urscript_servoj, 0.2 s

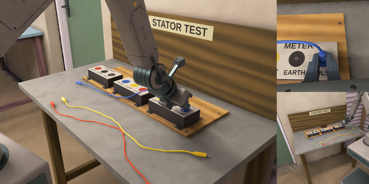R joints 27 44 6 116 -17 -25 2, 635 -189 79, 72 -10 -69, -15 -99 0, 11. Torso joints 566. Base. Camera -66 -541 491, 72 55 -43, 60 -80 -2
servoj([0.4717, 0.7593, 0.1124, 2.0261, -0.2912, -0.4438, 0.0432])
rq_move(229)
set_torso([0.566])
set_base([0.000, 0.000, 0.0000])

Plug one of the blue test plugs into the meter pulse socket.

servoj([0.4705, 0.7571, 0.1116, 2.0294, -0.2898, -0.4456, 0.0428])
rq_move(191)
set_base([0.000, 0.000, 0.0001])
